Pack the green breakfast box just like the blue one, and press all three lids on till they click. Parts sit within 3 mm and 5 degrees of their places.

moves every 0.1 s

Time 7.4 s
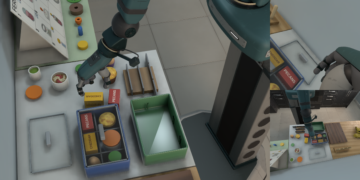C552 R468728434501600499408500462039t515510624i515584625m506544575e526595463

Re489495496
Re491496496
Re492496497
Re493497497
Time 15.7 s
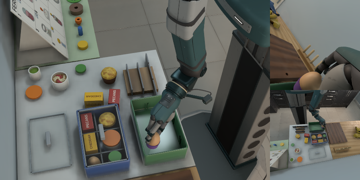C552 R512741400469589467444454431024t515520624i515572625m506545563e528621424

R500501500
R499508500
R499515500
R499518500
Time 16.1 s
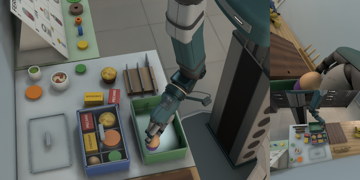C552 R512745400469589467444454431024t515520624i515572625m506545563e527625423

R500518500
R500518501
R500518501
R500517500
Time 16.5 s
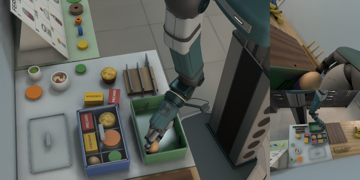C552 R512753400469589467444454431024t515520624i515572625m506545563e527633423

R500515500
R500511500
R500507501
R500504501
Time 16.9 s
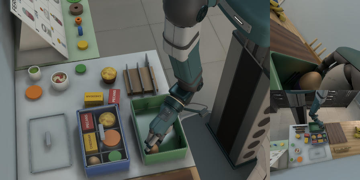C552 R512758400469589467444454431024t515520624i515572625m506545563e526639422

hold
hold
Rt500508499i500493499
Rt500503500i500497500
Rt500499500i500501500
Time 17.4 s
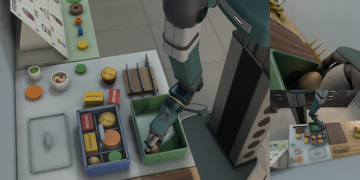C552 R512759400469589467444454431024t515519624i515572625m506545563e526639422

Rt500497500i500503500
hold
hold
hold
Ri500503500
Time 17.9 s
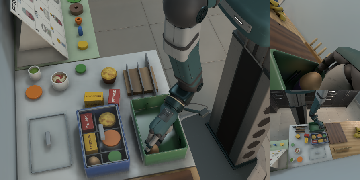C552 R512759400469589467444454431027t515517624i515573625m506545563e526639422

hold
Ri500504500
R499499499
R499495500i500504500
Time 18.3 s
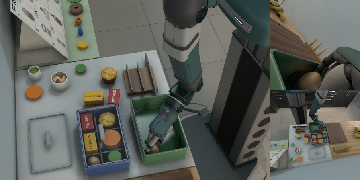C552 R512759400469589467444454431028t515516624i516573625m506545563e526639422

R500489500
R500481500i499504501
R499476500
R499476500
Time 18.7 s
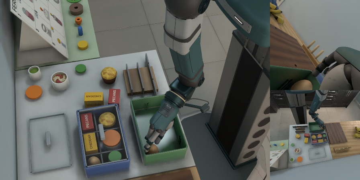C552 R512751400469589467444454431030t515516624i515577626m506545563e527631423

R500479501m500499503
R500488500i500499499m500499507
R500496500m500499508
Rm500500506
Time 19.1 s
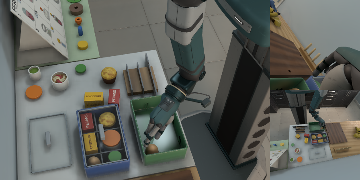C552 R511745400469589467444454431029t515516624i515577625m506543569e527625423

Rm500500505
R500501500
R501505501497500502500
R503509502494500504500
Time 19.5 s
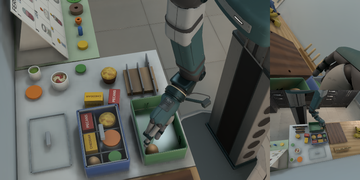C552 R512746400468588465444453432029t515516624i515577625m506543574e527627423

R504511502492500505500
R504512502492500506500
R504512502492500506500
R504512502492500506500
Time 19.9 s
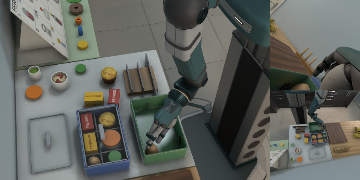C552 R513751400461580455449441438029t515516624i515577625m506543574e527641422

R504512502492500506500
R504512501492500505500
R502509500494500504500
R500505499496500502500
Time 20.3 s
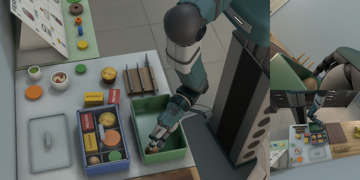C552 R514755400455572447454430445029t515516624i515577625m506543574e528654422

R498502498
R497498498
R498488499i500500501
R500478501
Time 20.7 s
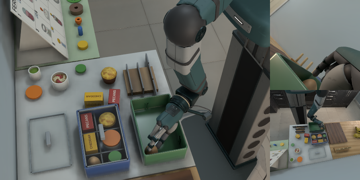C552 R513754399455571446454429446029t515516624i515577625m506543574e528653422

R501472501
R500473501
R500483500500500501500
hold
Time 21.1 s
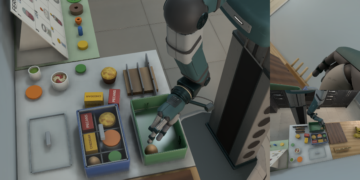C552 R514743400454571446454429446029t515516624i515577626m506543574e527643422

hold
R500500500
R499498501t500495501i500506500
R496489507503502499500t500487501i500514500
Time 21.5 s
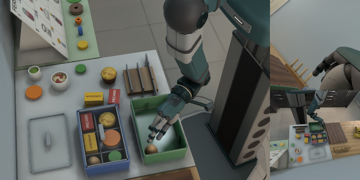C552 R513742400454571447454430446033t515514625i515580626m506543574e527643422

R492481516507504499500t500488500
R486486529512506498500
R480496539516509497500
R477501543517510496500
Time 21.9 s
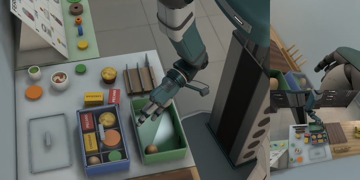C552 R506738414453581466446443438048t515504624i515591626m506543574e521630429

R476502544517510495500
R475502545517509494500
R475502545517509493500
R475503546516509491500
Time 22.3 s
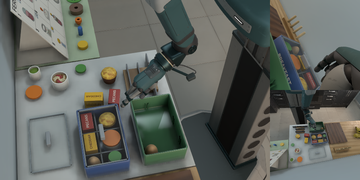C552 R496740435458591494432465435049t515503624i515591626m506543574e512619443

R475503546516509490500
R474502546515508490500
R474502547514507489500
R474502547513507488500
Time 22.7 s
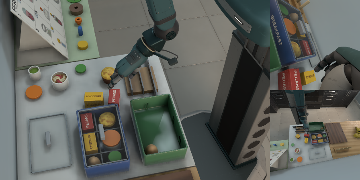C552 R486742455474595518422491439049t515503624i515591626m506543574e509607460

R474503547512506487500
R474505546510505487500
R476509543508504488500
R483518531505503491500
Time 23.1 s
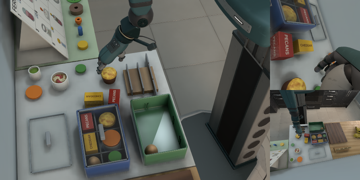C552 R477745474494594532418513445049t515503624i515591626m506543574e507602475

R492524516503501495500
R497516507
R499505503
R500500501
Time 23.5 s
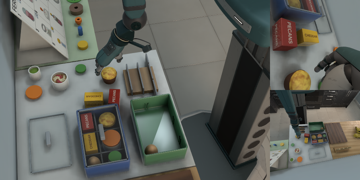C552 R476751477496594534418517445049t515503624i515591626m506543574e504607478

hold
R500502500
R500508500
R500514500
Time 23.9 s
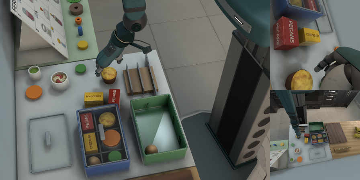C552 R476753477496594534418517445049t515503624i515591626m506543574e504609478

R500517500
R500516499
R500513499
R500509500
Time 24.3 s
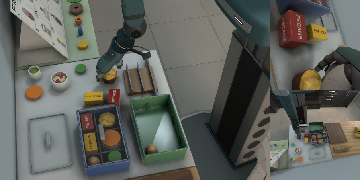C552 R476760477496594534418517445049t515503624i515591626m506543574e501615478

R500505500
hold
hold
hold
Rt500512500i500490500
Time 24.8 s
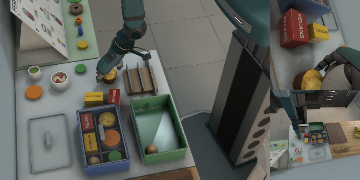C552 R476760477496594534418517445048t515504624i515590626m506543574e501617478

hold
Rt500512500i500490500
Rt500510500i500490500
Rt500499500i500499500
Rt501501500i501497500m500500498
Ri501497499m500500497
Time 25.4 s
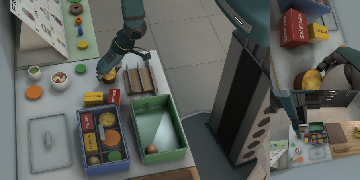C552 R476760477496594534418517445034t515513625i515581626m506543573e501617478

Rt501505499i501495499m500500497
Rm500500497
Ri500496500m500500497
Rt500505500m500500497
